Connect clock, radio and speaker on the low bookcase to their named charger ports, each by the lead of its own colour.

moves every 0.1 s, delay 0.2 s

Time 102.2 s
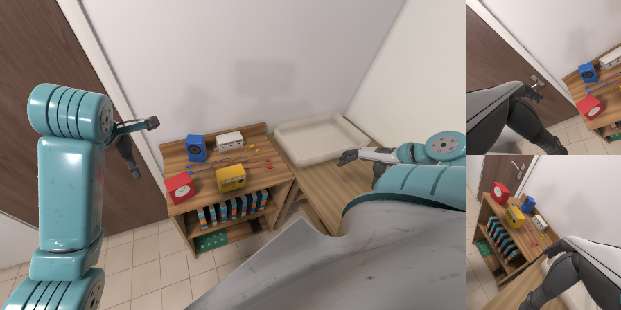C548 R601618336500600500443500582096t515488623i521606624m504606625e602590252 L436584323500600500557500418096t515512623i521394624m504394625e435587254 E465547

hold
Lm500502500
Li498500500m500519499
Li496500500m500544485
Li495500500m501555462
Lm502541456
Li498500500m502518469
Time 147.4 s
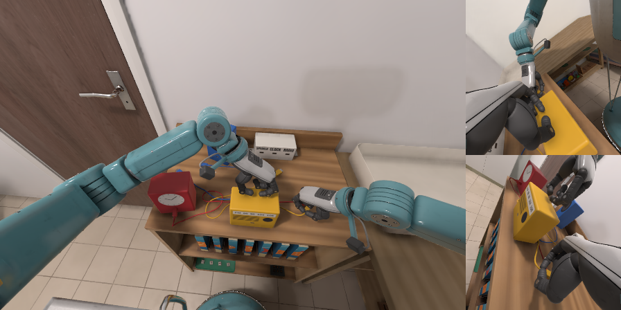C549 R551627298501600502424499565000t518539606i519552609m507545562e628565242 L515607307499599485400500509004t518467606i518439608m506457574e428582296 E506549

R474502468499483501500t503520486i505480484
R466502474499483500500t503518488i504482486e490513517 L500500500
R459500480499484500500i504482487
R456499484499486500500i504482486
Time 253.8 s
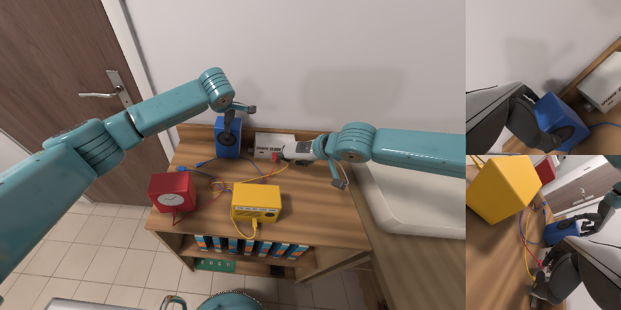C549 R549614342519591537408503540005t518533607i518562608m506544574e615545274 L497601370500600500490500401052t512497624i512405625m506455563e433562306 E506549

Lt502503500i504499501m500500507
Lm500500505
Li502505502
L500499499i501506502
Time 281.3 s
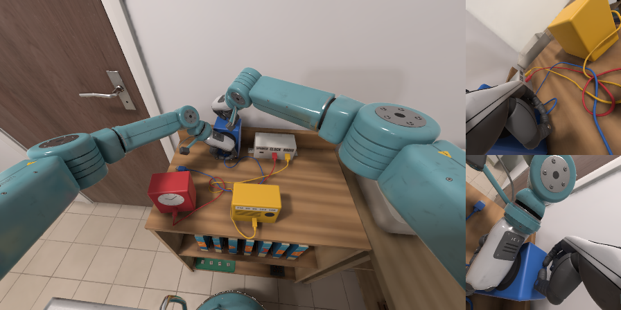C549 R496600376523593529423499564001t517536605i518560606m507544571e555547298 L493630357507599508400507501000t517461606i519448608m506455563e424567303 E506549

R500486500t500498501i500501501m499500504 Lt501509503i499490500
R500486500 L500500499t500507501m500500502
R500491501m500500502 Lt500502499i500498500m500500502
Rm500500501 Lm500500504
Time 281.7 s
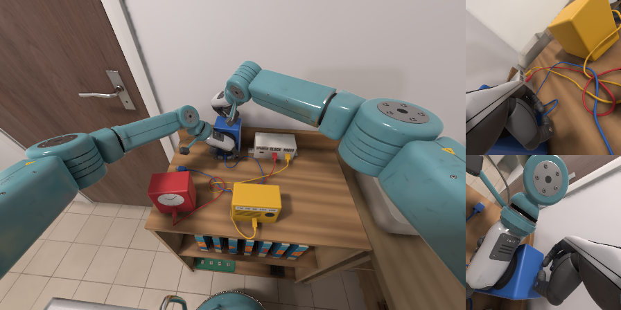C549 R496595376524593528423501563003t518534606i518561608m506544573e555545298 L493630357507599508400507501006t518469607i518438608m506456570e423566303 E506549

L500501499t500499500i500501500
hold
L500500499t500503500i500497500
L498494498t499506500i499495500
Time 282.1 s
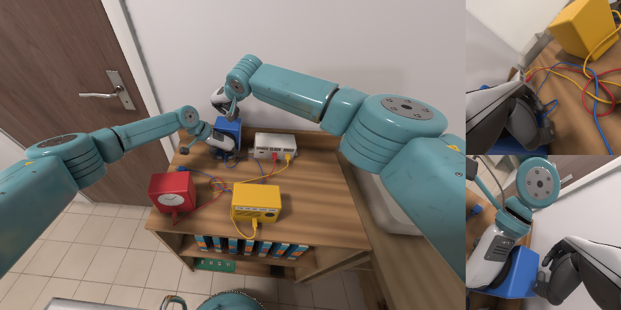C549 R496594376524593529423501563005t517533607i518561608m506543574e555544298 L493630357507599508400507501007t518469606i518437608m506457574e423566303 E506549

L496488496500499500500
L493485495501494501500
L490486495502489501500t500501500
L488489495503485501500
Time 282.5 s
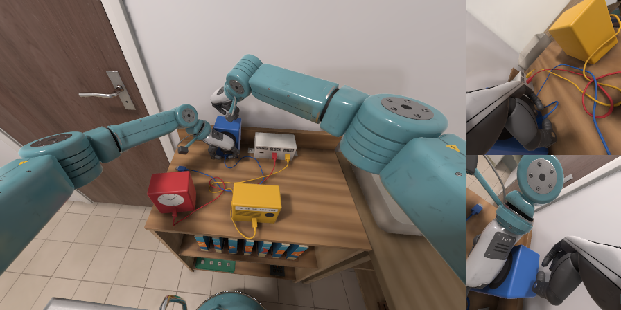C549 R496594376524593528423501563005t517533607i518561608m506543574e555545298 L492626356506599508400506500015t517474606i517432608m506457574e418564302 E506549

L488491495503483501500
L488494496503482501500
L487496496503481501500
L486497496503481502500
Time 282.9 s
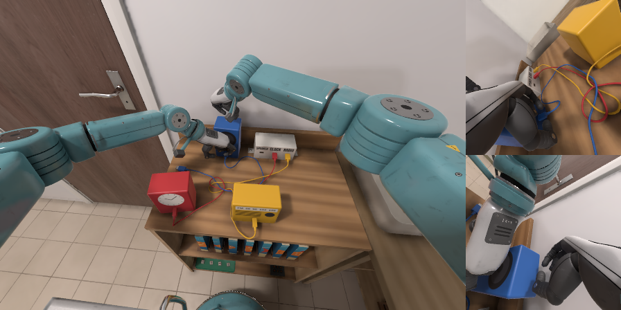C549 R496594376524593528423501563005t518533607i518561608m506543574e555545298 L487621354502599514403505478015t517475606i517432608m506457574e407559300 E506549

L486498497503481502500
L486499498503481502500
L485500498502481503500
L485501498502481503500
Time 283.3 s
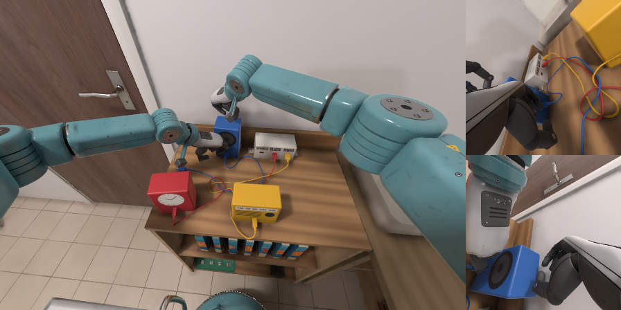C549 R496594376524593528423501563005t518533607i518561608m506543574e555545298 L481620352495598518412504452015t517475606i517432608m506457574e401558297 E506549

L485501499503481503500
L486502499503481503500e498504497
L486502499502481503500
L486503499501482503500
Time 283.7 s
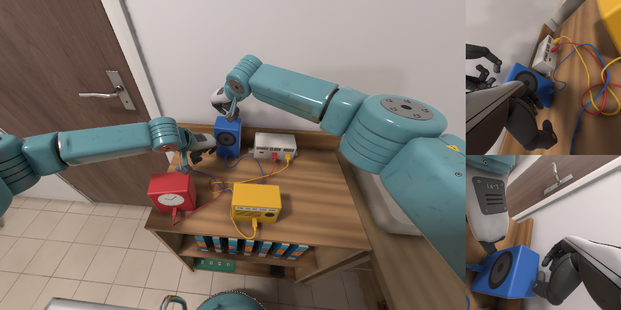C549 R496594376524593528423501563005t518533607i518561608m506543574e555545298 L473621352484597519432503427015t517475606i517432608m506457574e399561294 E506549

L486504498501482504500
L486503499501481504500
L486504499501481504500
L486505499501482504500
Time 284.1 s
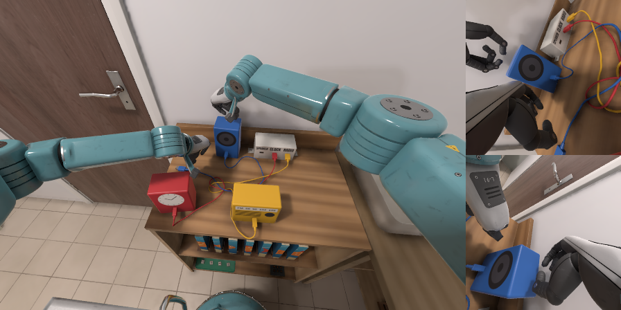C549 R496594376524593528423501563005t518533607i518561608m506543574e555545298 L467622351476596516451502413015t517475606i517432608m506457574e401563294 E506549

L487505499501482504500
L487505499500482504500
L487506499500481504500
L486506500500481504500e512503506
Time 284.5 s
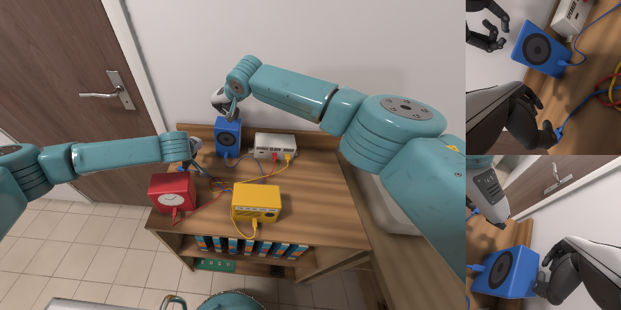C549 R496594376524593528423501563005t518533607i518561608m506543574e555545298 L460624350466594508480501402015t517475606i517432608m506457574e404566295 E506549

L487506500499482504500
L488507500499485504500
L489509499499488503500
hold
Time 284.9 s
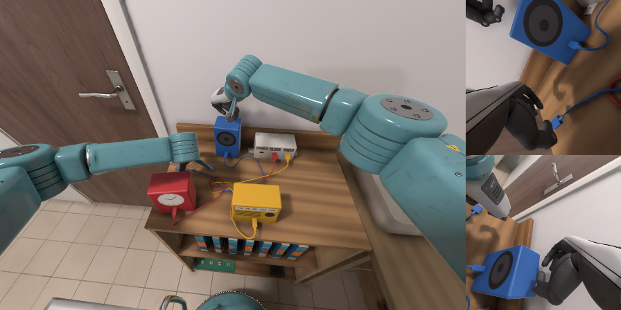C549 R496594376524593528423501563005t518533607i518561608m506543574e555544298 L455626350461592498504500400015t517475606i517432608m506457574e409568297 E506549

L498502500
L500500500500500500500
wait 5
L500508500500499500500
L499515500500498500500
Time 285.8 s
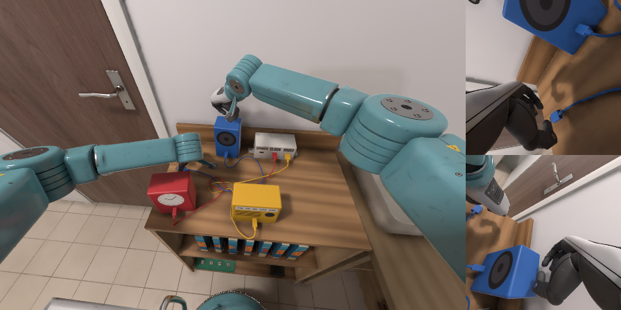C549 R496594376524593528423501563005t518533607i518561608m506543574e555545298 L453628350460591494512499401015t517475606i517432608m506457574e410569297 E506549

L499517499
L499515500501499500500
L500513500
L500509500
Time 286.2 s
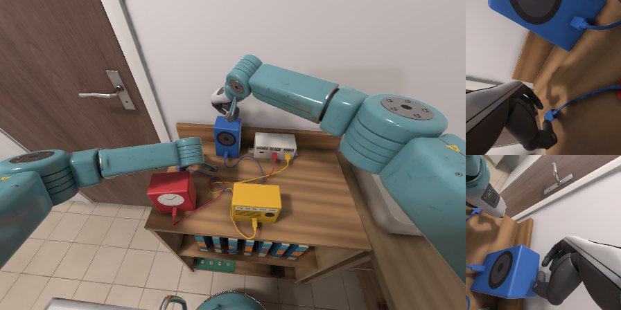C549 R496594376524593528423501563005t518533607i518561608m506543574e555544298 L453633349460591494514499401015t517475606i517432608m506457574e411572296 E506549

L500505500
hold
L500502499499500500500
hold
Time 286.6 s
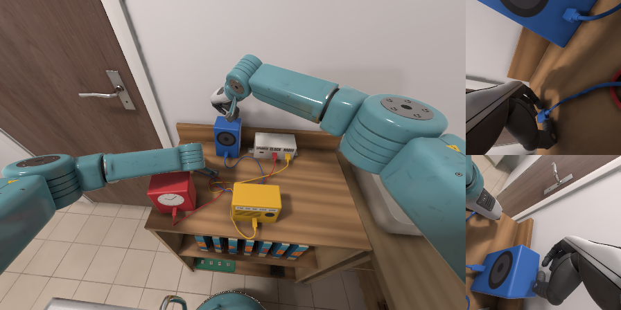C549 R496594376524593529423501563005t518533607i518561608m506543574e555544298 L452636350460591494515500401015t517475606i517432607m506457574e412573296 E506549

Li500499501
Lt500497500i500502501
Lt501495500i501504501
R500500500
L500502499i500505500
